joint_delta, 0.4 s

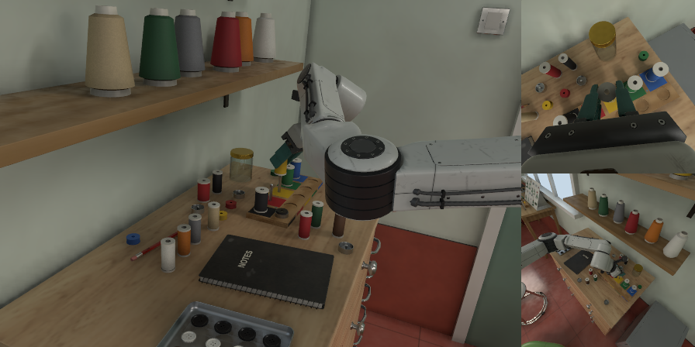R joints 14 79 77 96 -51 -77 131, 628 -555 947, 33 -55 -77, -86 -51 0, 29. Torso joints 338. Base. Camera 975 344 1281, -29 -88 -36, -96 29 7

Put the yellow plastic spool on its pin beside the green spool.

R495500511504502509494496 B500500500
